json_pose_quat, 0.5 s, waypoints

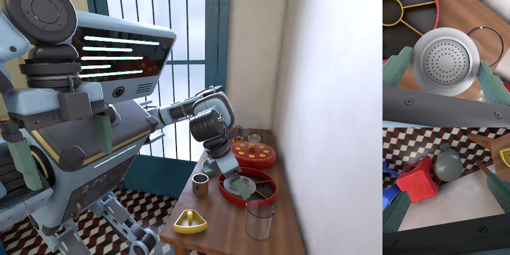R 369 -224 320, 0 0 -100, 0 100 0, 110. L 560 110 125, 39 26 -88, 56 -83 1, 92. Base. Camera 669 -381 472, -45 83 -33, 88 47 -2
{"right": {"position": [0.369, -0.224, 0.320], "rotation": [0.000, 0.000, 1.000, 0.000], "gripper": 0.110}, "left": {"position": [0.560, 0.110, 0.125], "rotation": [0.068, -0.928, -0.284, -0.232], "gripper": 0.092}, "base": [0.000, 0.000, 0.000]}

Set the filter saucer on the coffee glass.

{"right": {"position": [0.369, -0.225, 0.320]}, "left": {"position": [0.614, 0.084, 0.125], "rotation": [0.066, -0.927, -0.288, -0.232], "gripper": 0.083}}
